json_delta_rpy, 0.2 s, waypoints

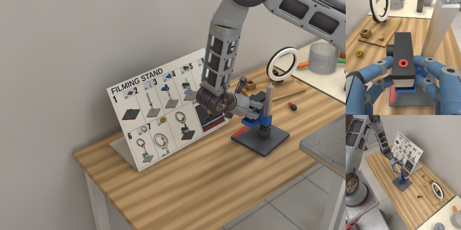R 598 75 147, 12 -82 -56, -99 -15 1, 27, tips 18 -21 145, 18 22 146, -18 23 145, -18 -22 145. Camera -223 996 1030, 65 -47 -60, -60 -80 -2

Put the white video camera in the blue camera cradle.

{"arm": {"position": {"x": -1.6, "y": -0.4, "z": -3.2}, "rotation": {"roll": -0.5, "pitch": 0.3, "yaw": 0.0}, "grip": 0.10, "thumb": {"thumb_x": 0.1, "thumb_y": 30.0, "thumb_z": -15.3}, "index": {"index_x": 0.0, "index_y": -42.8, "index_z": -25.1}, "middle": {"middle_x": 0.0, "middle_y": -42.8, "middle_z": -24.9}, "ring": {"ring_x": 0.0, "ring_y": 43.2, "ring_z": -25.2}}}
